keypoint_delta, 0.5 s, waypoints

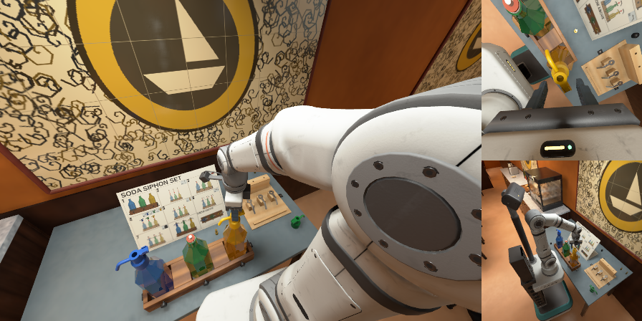R -16 506 343, 0 100 1, 6 -1 100, 54. Base. Camera 1578, 0 65 76, 100 0 0

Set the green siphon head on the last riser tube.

R572479531462499514540500485 B500500500
